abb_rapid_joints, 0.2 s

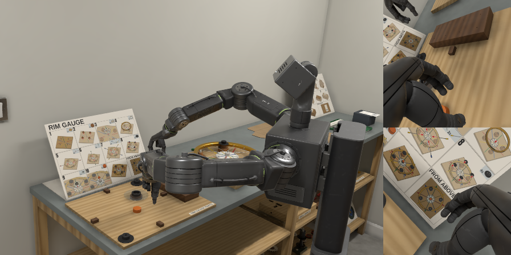R joints 107 28 -119 85 71 -58 78, 640 -137 114, -3 2 -100, 98 -19 -3, 37, tips 13 15 104, 19 64 105, 5 64 105, -8 34 56, -18 32 50. L joints 105 58 -117 112 103 -39 -18, 485 169 87, 0 3 -100, -45 89 3, 37, tips 13 -15 104, 20 -64 105, 5 -64 105, -8 -34 55, -18 -33 50. Torso joints 712. Base. Camera -127 1345 787, 37 -88 -31, -91 -40 7
T_ROB_R: MoveAbsJ [106.6,27.9,-118.5,85.2,70.6,-58.2,77.9], vmax, fine, tool0;
T_ROB_R: g_MoveTo 36.5;
T_ROB_R: Set_thumb [12.5,14.7,104.4];
T_ROB_R: Set_index [19.5,63.8,105.1];
T_ROB_R: Set_middle [5.3,63.8,105.4];
T_ROB_R: Set_ring [-8.1,33.6,55.5];
T_ROB_R: Set_little [-17.7,32.4,49.7];
T_ROB_L: MoveAbsJ [105.3,58.1,-117.4,111.5,102.6,-39.2,-18.0], vmax, fine, tool0;
T_ROB_L: g_MoveTo 36.7;
T_ROB_L: Set_thumb [13.1,-14.7,104.2];
T_ROB_L: Set_index [19.5,-63.9,105.0];
T_ROB_L: Set_middle [5.3,-63.9,104.9];
T_ROB_L: Set_ring [-8.0,-33.7,55.3];
T_ROB_L: Set_little [-18.0,-33.0,49.9];
Set_torso [711.8];
Set_base [0.0,0.0,0.0];

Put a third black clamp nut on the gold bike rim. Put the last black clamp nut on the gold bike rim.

T_ROB_R: MoveAbsJ [103.0,24.9,-117.0,81.2,70.6,-50.9,67.6], vmax, fine, tool0;
T_ROB_R: g_MoveTo 36.4;
T_ROB_R: Set_thumb [11.8,14.7,104.6];
T_ROB_R: Set_index [20.2,63.3,105.4];
T_ROB_R: Set_middle [5.2,63.8,105.4];
T_ROB_R: Set_ring [-8.1,33.6,55.6];
T_ROB_R: Set_little [-17.5,32.5,49.8];
T_ROB_L: MoveAbsJ [105.8,68.6,-119.2,111.8,97.9,-38.8,-14.2], vmax, fine, tool0;
T_ROB_L: g_MoveTo 36.4;
T_ROB_L: Set_thumb [13.4,-14.4,104.2];
T_ROB_L: Set_index [19.5,-63.7,105.0];
T_ROB_L: Set_middle [4.6,-64.4,105.1];
T_ROB_L: Set_ring [-8.0,-33.8,55.4];
T_ROB_L: Set_little [-17.8,-33.0,50.0];
Set_torso [712.7];
Set_base [-0.1,-0.1,0.0];
